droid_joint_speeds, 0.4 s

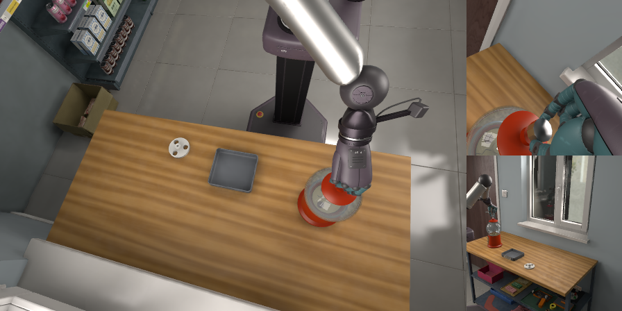R joints 30 43 67 108 95 -40 -110, 548 179 339, 0 0 -100, 98 22 0, 12, tips 15 28 124, 16 66 125, 6 45 62, -10 43 56, -22 41 51. Torso joints 839. Base. Camera 735 27 939, -31 -20 -93, -23 96 -14

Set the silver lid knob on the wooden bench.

[-0.44, -0.15, -0.05, 0.32, -0.23, -0.29, 0.96, 1.00, 0.000, -0.002, 0.002, 0.000, 0.002, 0.003, 0.000, 0.000, 0.000, 0.000, 0.000, 0.000, 0.000, 0.000, 0.000, -0.002, 0.000, 0.000, 0.000]
